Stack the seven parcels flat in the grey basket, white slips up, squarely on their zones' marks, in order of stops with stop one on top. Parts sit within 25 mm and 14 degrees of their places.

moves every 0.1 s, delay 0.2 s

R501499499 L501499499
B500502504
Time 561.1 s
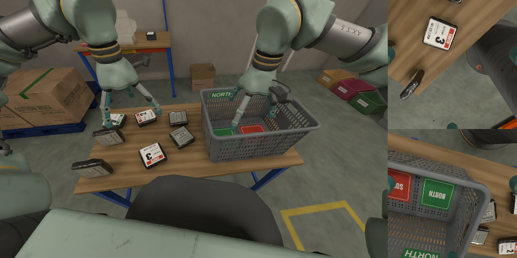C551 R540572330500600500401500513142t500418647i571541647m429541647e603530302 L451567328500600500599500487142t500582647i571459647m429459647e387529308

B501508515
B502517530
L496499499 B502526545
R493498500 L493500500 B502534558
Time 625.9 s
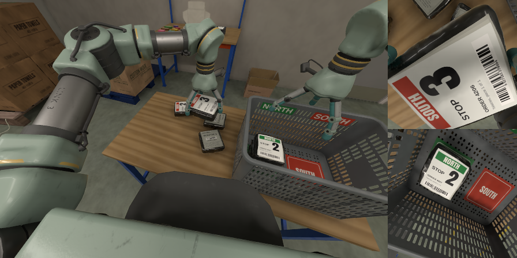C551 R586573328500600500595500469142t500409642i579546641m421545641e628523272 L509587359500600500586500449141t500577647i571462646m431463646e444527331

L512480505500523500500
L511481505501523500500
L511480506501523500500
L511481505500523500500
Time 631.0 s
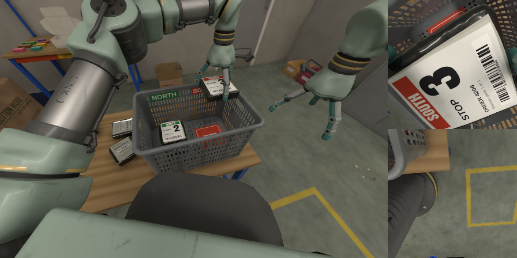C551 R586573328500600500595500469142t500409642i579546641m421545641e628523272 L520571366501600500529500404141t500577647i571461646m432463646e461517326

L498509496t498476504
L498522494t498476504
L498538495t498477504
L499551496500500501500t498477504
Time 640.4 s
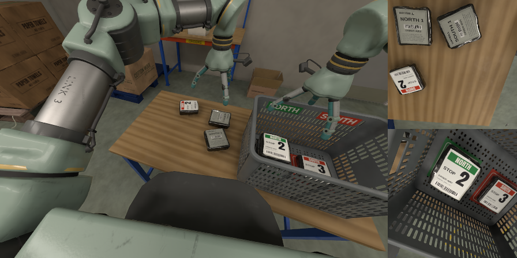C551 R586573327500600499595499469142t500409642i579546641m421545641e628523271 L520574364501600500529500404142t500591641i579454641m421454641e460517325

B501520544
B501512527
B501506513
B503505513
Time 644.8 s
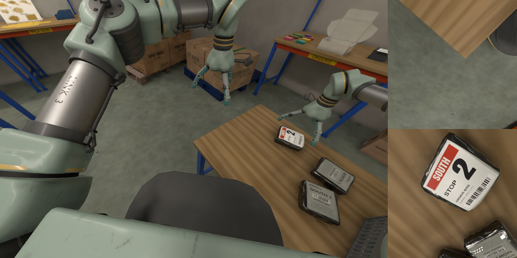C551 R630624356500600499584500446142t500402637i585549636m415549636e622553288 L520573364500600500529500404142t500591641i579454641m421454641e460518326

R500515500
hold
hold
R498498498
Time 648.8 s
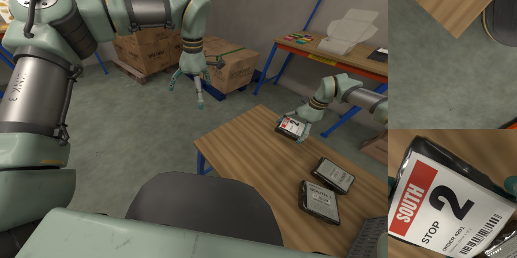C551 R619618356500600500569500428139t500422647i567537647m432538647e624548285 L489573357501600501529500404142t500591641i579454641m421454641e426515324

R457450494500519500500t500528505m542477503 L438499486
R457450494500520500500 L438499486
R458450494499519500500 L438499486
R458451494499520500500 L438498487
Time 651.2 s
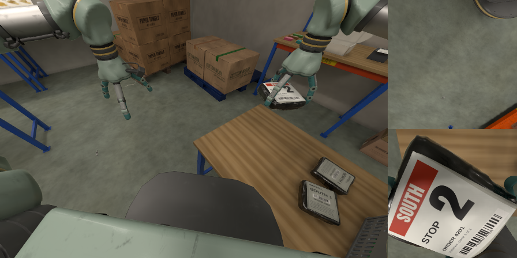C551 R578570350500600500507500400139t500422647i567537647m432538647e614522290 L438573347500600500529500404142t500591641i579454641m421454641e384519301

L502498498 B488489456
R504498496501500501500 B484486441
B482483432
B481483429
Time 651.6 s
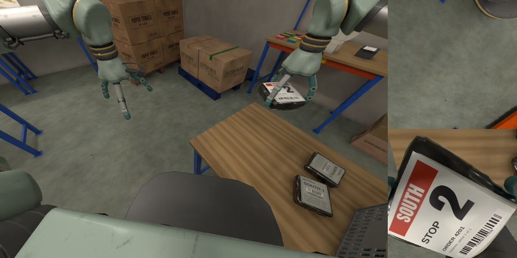C551 R578570350500600499507499400139t500422647i567537647m432537647e615522289 L439574346501600500529500404142t500591641i579454641m421454641e385519300

B482483431
B484486439
L497500500500500500500 B488489451
R497498500 B492493469
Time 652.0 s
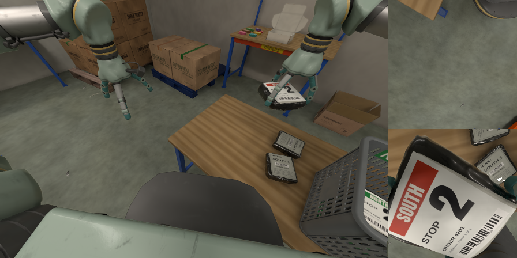C551 R577570350499600500507500400139t500422647i567537647m432537647e615522287 L438573347500600500529500404142t500591641i579454641m421454641e385519303

L497500500 B496496485
B499495486
B501490473
B501482454
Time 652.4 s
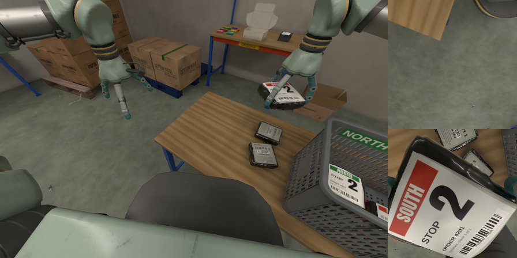C551 R577570351499600500507500400139t500422647i567537647m432537647e614522291 L438573347500600500529500404142t500591641i579454641m421454641e384519302

Rt500529504m541477503 B500477440
B500473430
B500472427
B500474430
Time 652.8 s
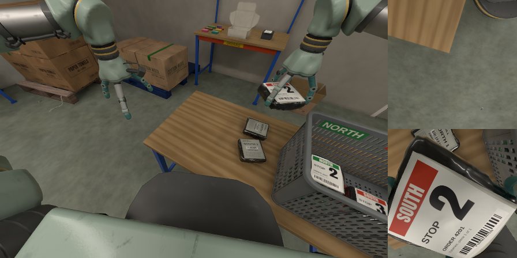C551 R578570350500600500507500400139t500422647i567537647m432537647e618522286 L439574347500600500529500404142t500591641i579454641m421454641e389518304

B500478440
B500483453
B500489471
B500495486
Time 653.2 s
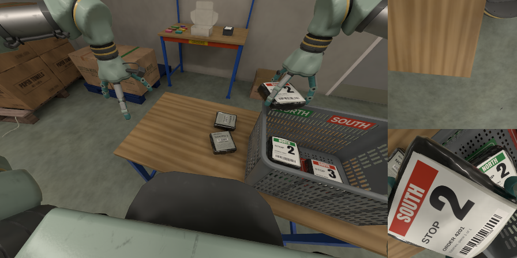C551 R577570350499600500507500400139t500422647i567537647m432538647e615522288 L438573346500600500529500404142t500591641i579454641m421454641e385519303

B501495486
R497498499500500499500 B502490471
B503483452
R507500499 B504478437
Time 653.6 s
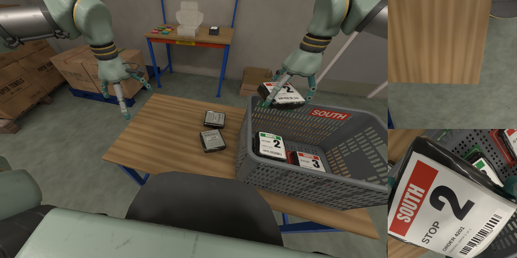C551 R577569350500600500507500400139t500422647i567537647m432537647e616522289 L438574347501600500529500404142t500591641i579454641m421454641e386519303

B505475429
B505474426
B505475431
B504478440
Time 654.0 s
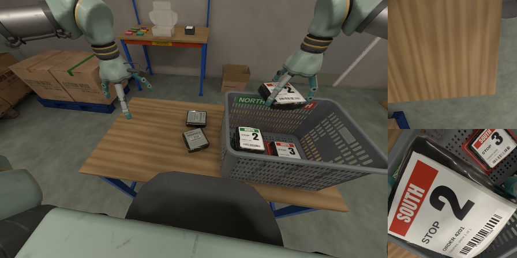C551 R578570350500600500507500400139t500422647i567537647m432538647e617522287 L439573347500600500528500404142t500591641i579454641m421454641e387518304

B503484454
R497497498 B501490471
hold
hold
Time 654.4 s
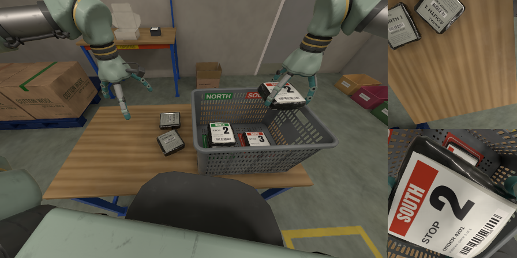C551 R577570350499600500507500400139t500422647i567537647m432538647e613522290 L438573346500600500529500404142t500591641i579454641m421454641e383519301

hold
hold
hold
hold
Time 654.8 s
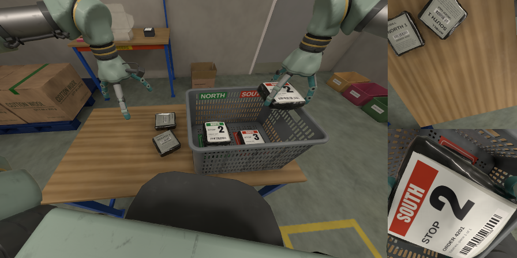C551 R578570350500600500507500400139t500422647i567537647m432538647e614522290 L439574347500600500529500404142t500591641i579454641m421454641e385519302

hold
Rt500530504i458477502m541478503
hold
hold
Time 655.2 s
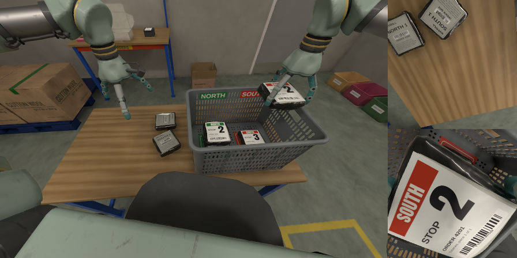C551 R577570350500600500507500400139t500422647i567537647m432538647e614522290 L438573347500600500529500404142t500591641i579454641m421454641e384519302

hold
hold
R499507499500499500500 L509500500500497500500t500505496i504498496m496498496
R498517499 L519501502500493500500
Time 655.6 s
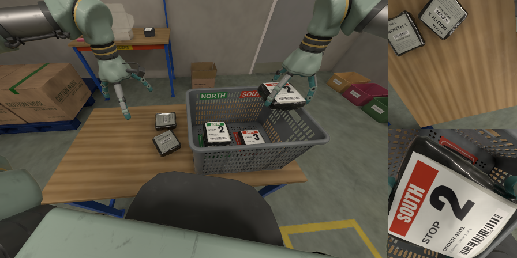C551 R578570350500600500507500400139t500422647i567537647m432538647e614522290 L438573347500600500529500404142t500591641i579454641m421454641e384519301

R498535500 L536503504500486500500i503498497
R500548500500499500500 L548506507500482500500m498499499
R501558499 L551515507500481500500
R501561498 L544526506500484500500
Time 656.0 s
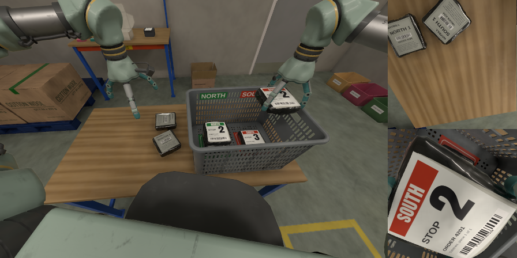C551 R577580351500600500508500400139t500422647i567537647m432538647e615528292 L449575349500600500541500409142t500596637i583452638m417452638e391518308

R500562498 L527542502500489500500
R499562499 L512555500
R498561499 L501565499
R499557499 L498568499
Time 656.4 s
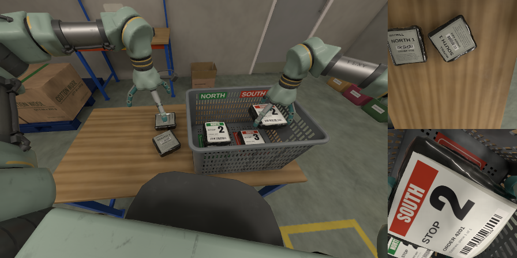C551 R577603350500600500509500400139t500422647i567537647m432538647e617541292 L460588350499600499555500416142t500596637i583452638m417452638e398525316

R499546498i457478502m539478503 L499568499
R500533499 L500567498
R500517499 L500566498
L499564498
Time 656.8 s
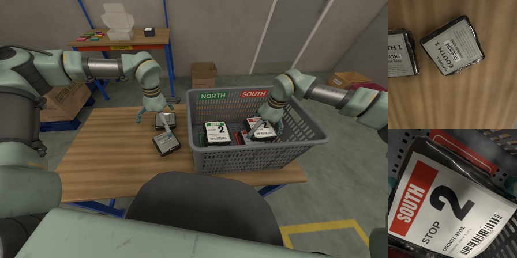C551 R577621350500600500509500400139t500422647i567537647m432538647e617552293 L460612350500600499555500417142t500596637i583452638m417452638e398539320

L499552499
L499537499
L500519499
hold
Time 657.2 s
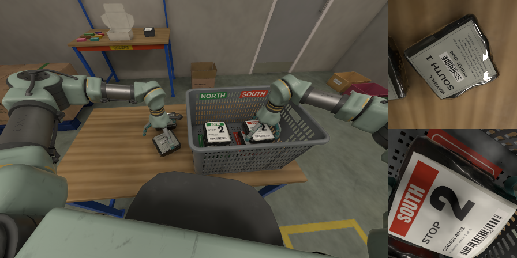C551 R577623350500600500509500400139t500422647i567537647m432538646e617553293 L460633350500600499555500416142t500596637i583452638m417452638e400550321

hold
hold
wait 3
R500498500
hold
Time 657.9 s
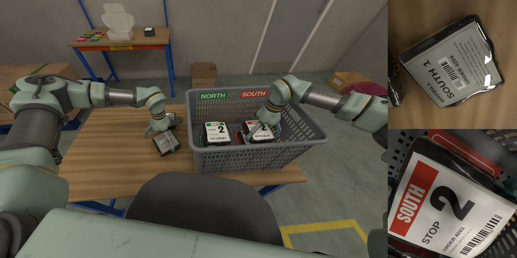C551 R577623350500600500509500400139t500422647i567537647m432538646e617553293 L460634350500600500555500416142t500596637i583452638m417452638e400552321

hold
hold
R499504498
R499510498501500500500
R499518498
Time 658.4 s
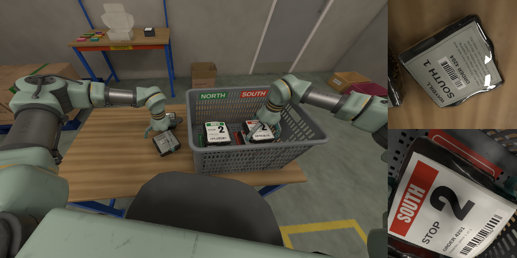C551 R577623351500600500509500400139t500422647i567537647m432538646e617553293 L460634350500600500555500416142t500596637i583452638m417452638e400552321

R499522499
R499520499
R499515499
R499508499
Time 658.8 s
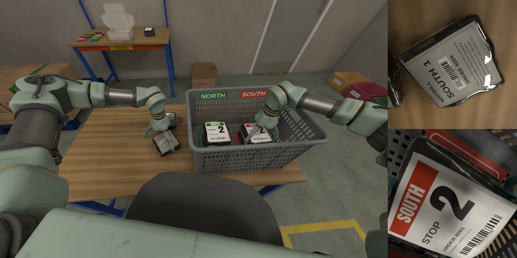C551 R577631351500600500509500400139t500422647i567537647m432538646e617558293 L460634350500600500555500416142t500596637i583452638m417452638e400552321

R500505499t500521505i468483504m530484505
Rt500507502i489494503m510495503 L500499499
R500500499t500499500i501500500m499500500
R500499499t500498500i502501500m499501500
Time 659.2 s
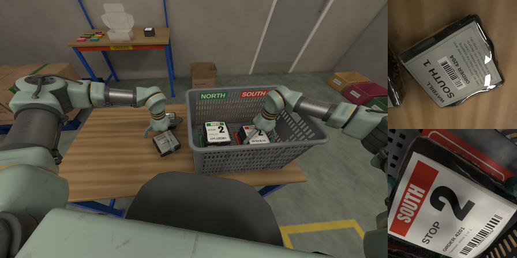C551 R577633351500600501509501400141t500421647i568538646m430539646e617560294 L460634350500600500555500417142t500596637i583452638m417452638e400552322

Rt500497500i502501500m498501500
Rt500497500i502501501m498501500
Rt500490495i509506496m491506495
Ri508506495m493505495
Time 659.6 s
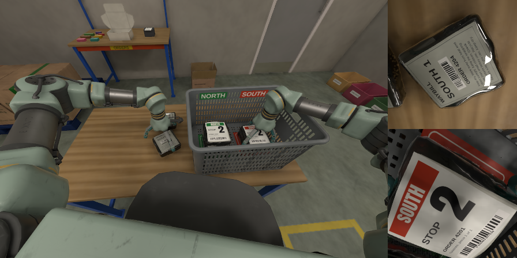C551 R577634351500600500509500400142t500418646i571540646m427540646e616560294 L460634350500600500555500416142t500596637i583452638m417452638e400552322

Rm496504497
L499500499
L499506499
L499514499501500500500
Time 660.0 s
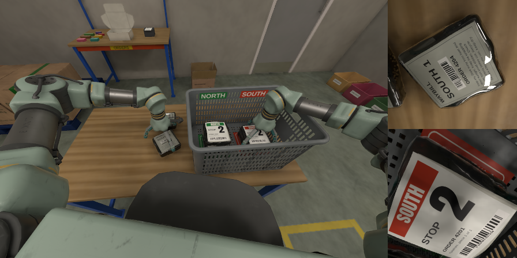C551 R577634351500600500509500400142t500409641i579545642m421545642e617560294 L460634350500600500555500416142t500596637i583452638m417452638e400552322

L499524499
L500530499501501500500t500498502i498501502m503502502
L500527499t500489508i491505507m510506508
L500520499t500489508i490506508m510506508
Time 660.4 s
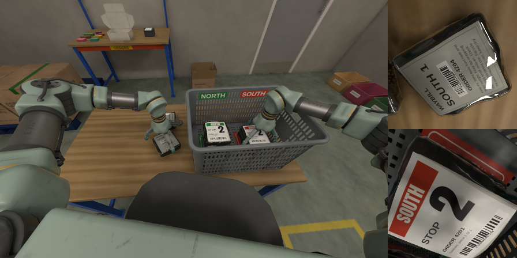C551 R577634351500600500509500400142t500409641i579545641m421545642e617560294 L460643350500600500555500416142t500595639i582453639m418453639e401556322

L499510499t500488506i490506506m510506506
Lt500490503i489506504m512507503
Lt500492501i489506501m511506501
L500499499i489506501m511506501
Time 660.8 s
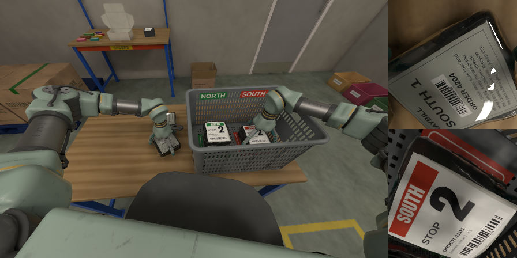C551 R577633351500600501509501400142t500409641i579545641m421545642e617560294 L460647350500600501554501416142t500579647i569460646m432461646e402560322

Lt500496500i489507500m511506500
Lt500493501i488507501m512507501
Lt500489501i488507501m512507501
Lt500489500i500500501m501500501
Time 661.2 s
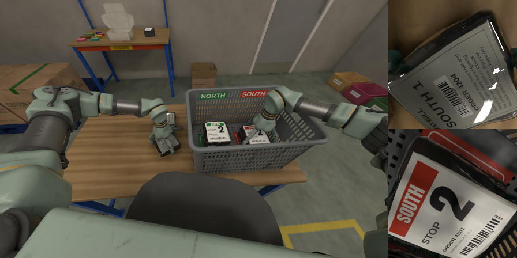C551 R577633351500600500509500400142t500409641i579545641m421545642e617560293 L460647350500600501554501416126t500575647i560465646m441466646e402560322

Lt500498501i495503501m504502501
Lt500498501i490506501m509505501
hold
Lt500496501i490506502m510506501
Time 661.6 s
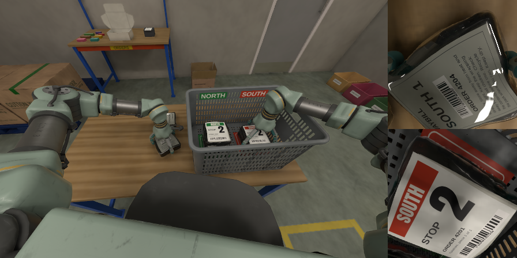C551 R577633351500600501509501400142t500409641i579545641m421545642e617560294 L460647350500600501554501416123t500572647i560465646m441466646e402560322

Lt500495501i490506502m509506501
Li491506501m509505501
hold
Lt500495501i491505501m509505501
hold
Lt500495501
hold
R500498499 L500498499t500495500m509505500
R500490499 L500491499i492505500
R500479499500501500500 L500480499500500499500t500495500i491505500
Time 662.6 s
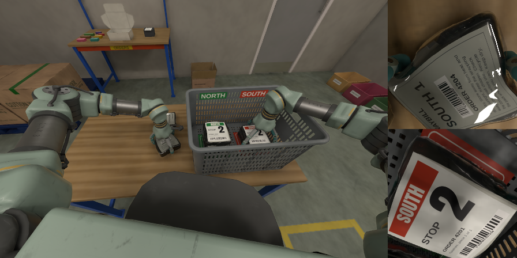C551 R577633351500600500509500400142t500409641i579545641m421545642e617560294 L460647350500600501554501416114t500569647i555468647m446469647e402560322

R500461499500503500500 L499462499499500496500t500494501m509505501
R499446498500507500500 L499446499499501491500i491505501
R499434499500512500500 L498437500498501485500t500494501
R499430499500516500500t500499499i501501499m498501499 L498437499497502481500m508505500
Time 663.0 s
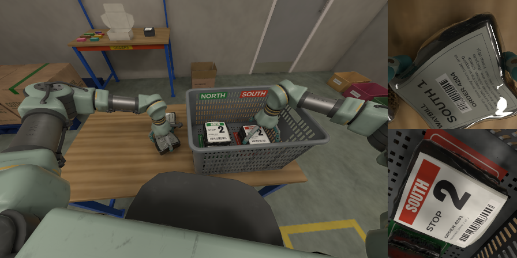C551 R577620350500600501504501400142t500409641i579546641m421545642e617553293 L460634350506600500554497416110t500568647i552469647m448470647e398554320

R499430499500520500500t500495496i504502496m496503496 L497441500497502478500i492505500m508505500
R499430499500522501500i504502497 L497445500497502477500t500494501
R498431500500523502500t500497498 L497447500497502477500i492505500m508505500
R494431500500522505500 L498447500497502477500t500494500m509505500
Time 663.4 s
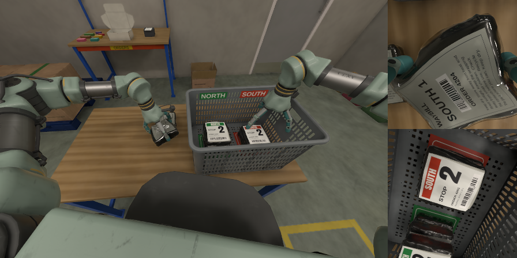C551 R577596351500600501480501402142t500404638i582547638m418548639e618540292 L460614350532595496549480415108t500567647i551470647m448470647e386549312

R488433502500519509500 L498447499498502477500t500494500i492505500
R482437504500516514500 L498447499498501477500t500494500
R477444506500512518500 L498448499498501477500m509505500
R473452506501509521500 L498448500498502477500t500494501i492506500
